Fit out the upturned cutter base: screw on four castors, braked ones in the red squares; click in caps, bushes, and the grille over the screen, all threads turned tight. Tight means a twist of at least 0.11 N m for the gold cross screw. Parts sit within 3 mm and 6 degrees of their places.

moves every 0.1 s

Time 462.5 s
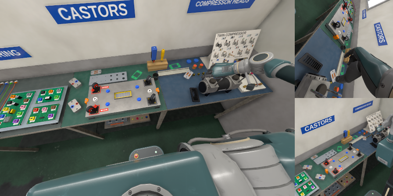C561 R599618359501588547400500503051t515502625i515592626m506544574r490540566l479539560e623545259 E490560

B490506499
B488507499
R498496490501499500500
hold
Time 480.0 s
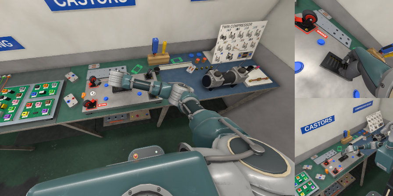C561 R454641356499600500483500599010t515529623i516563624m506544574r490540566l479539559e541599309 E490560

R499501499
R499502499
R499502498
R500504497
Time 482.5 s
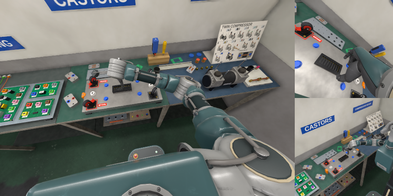C561 R462619352499600500483499599042t515508625i515586625m507544575r490540566l479539559e548592313 E490560

R528468483
R526471484
R523474487
R517479489
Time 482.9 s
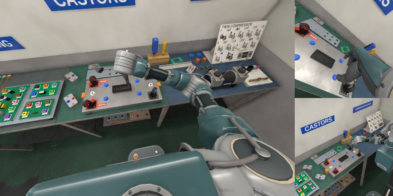C561 R473607347499600501483499599042t515508625i515586625m507544575r490540566l479539559e556589314 E490560

R512486492e509491503
R506493494
hold
hold
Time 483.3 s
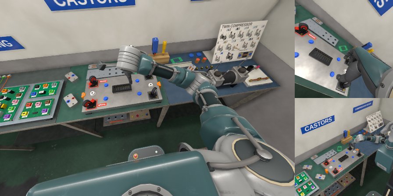C561 R476603345499600500483499598042t515508625i515586625m507544575r490540566l479539559e558586315 E490560

R499501498
hold
hold
hold
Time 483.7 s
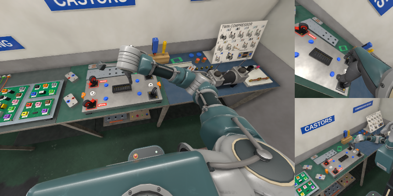C561 R476603345499600500483500598042t515508625i515586625m507544575r490540566l479539559e558586315 E490560

hold
hold
hold
hold
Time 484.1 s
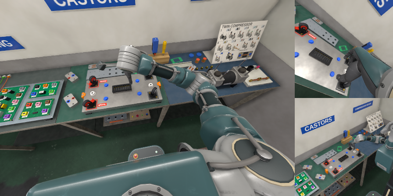C561 R476603345499600500483500598042t515508625i515586625m507544575r490540566l479539559e558586315 E490560

done
